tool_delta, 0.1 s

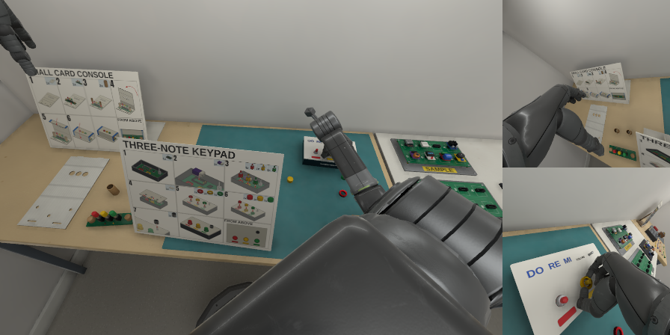R 305 607 523, -1 100 1, 91 0 41, 10, tips 17 28 107, 18 63 108, 6 44 65, -9 41 58, -21 41 53. L -400 177 388, 0 100 0, 57 0 -82, 96, tips 15 12 123, 21 -106 124, 4 -106 125, -13 -107 122, -28 -104 102. Base. Head -35 52. Camera 643, 0 79 61, 100 0 0

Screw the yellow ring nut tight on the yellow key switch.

R501498501499499532490t501506496i501491496m500501498r499501499l500501498 L500500500 B500500500
